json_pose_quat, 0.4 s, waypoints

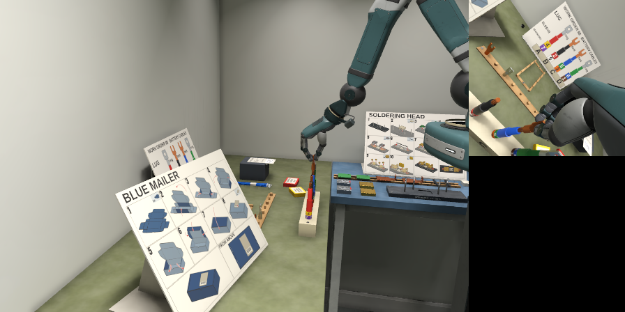R 436 -196 1019, -7 -20 -98, 98 -20 -3, 0, tips 16 39 124, 23 54 125, 6 51 125. Base. Camera 657 1064 1339, 3 -97 -25, -100 -3 0
{"arm": {"position": [0.436, -0.196, 1.019], "rotation": [0.054, 0.769, 0.630, -0.093], "gripper": 0.000, "thumb": [0.016, 0.039, 0.124], "index": [0.023, 0.054, 0.125], "middle": [0.006, 0.051, 0.125]}, "base": [0.000, 0.000, 0.000]}

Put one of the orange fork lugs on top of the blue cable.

{"arm": {"position": [0.436, -0.196, 1.010], "rotation": [0.053, 0.769, 0.631, -0.092], "thumb": [0.016, 0.045, 0.122], "index": [0.023, 0.052, 0.124], "middle": [0.006, 0.048, 0.123]}}
